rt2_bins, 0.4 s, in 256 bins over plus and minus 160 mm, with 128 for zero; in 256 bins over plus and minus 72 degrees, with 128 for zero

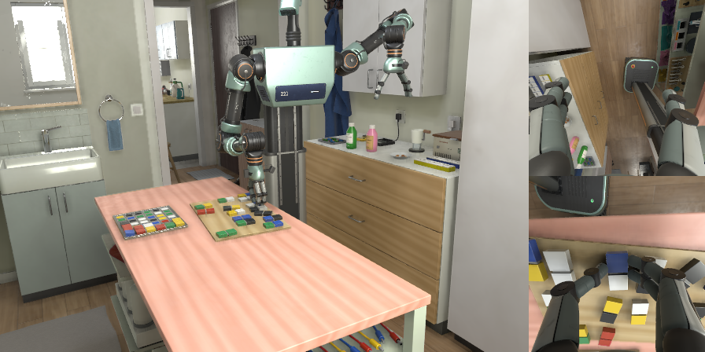R 341 -278 26, -1 0 -100, 98 19 -1, 27, tips 0 -21 146, 12 23 147, -12 23 146. L 313 327 392, 0 0 -100, 0 -100 0, 126, tips 0 75 145, 12 -74 147, -12 -74 147. Base. Camera 1909 -718 564, -92 28 -26, 30 95 -4

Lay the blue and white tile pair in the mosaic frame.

0 128 127 135 128 127 127 234 128 134 126 128 124 127 128 123 127 128 128 128 128 128 128 0 128 128 128 128 128 128 128 128 128 128 128 128
